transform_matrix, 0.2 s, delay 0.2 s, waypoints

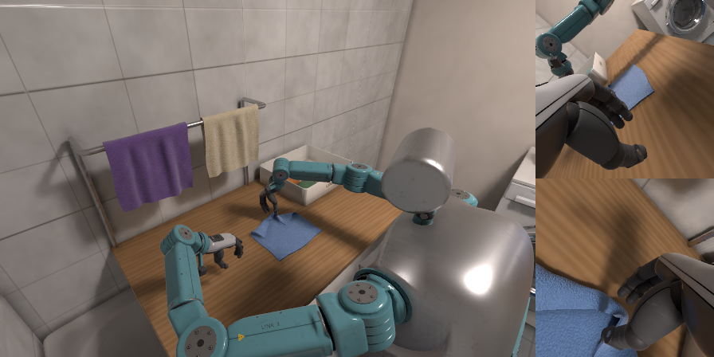R 675 -36 55, -29 0 -96, 96 0 -29, 46, tips 15 16 125, 21 77 126, 4 77 126. L 530 267 103, 1 -23 -97, -3 97 -23, 36, tips 15 -21 124, 21 -72 125, 4 -72 125. Base. Camera 4 574 762, 64 -57 -51, -67 -74 -1
right matrix: 0.004 0.956 -0.293 0.675 1.000 -0.004 0.002 -0.036 0.001 -0.293 -0.956 0.055; gripper: 0.046; thumb: 0.015 0.016 0.125; index: 0.021 0.077 0.126; middle: 0.004 0.077 0.126
left matrix: -1.000 -0.027 0.008 0.530 -0.028 0.974 -0.227 0.267 -0.002 -0.227 -0.974 0.103; gripper: 0.036; thumb: 0.015 -0.021 0.124; index: 0.021 -0.072 0.125; middle: 0.004 -0.072 0.125
base: 0.000 0.000 0.000

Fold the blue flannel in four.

right matrix: -0.048 0.986 -0.159 0.679 0.999 0.048 -0.005 -0.037 0.003 -0.159 -0.987 0.089; index: 0.021 0.078 0.126
left matrix: -0.998 -0.066 0.016 0.531 -0.067 0.975 -0.214 0.244 -0.001 -0.214 -0.977 0.102; gripper: 0.046; thumb: 0.015 -0.016 0.124; index: 0.021 -0.077 0.125; middle: 0.004 -0.077 0.125
base: 0.000 -0.001 0.000
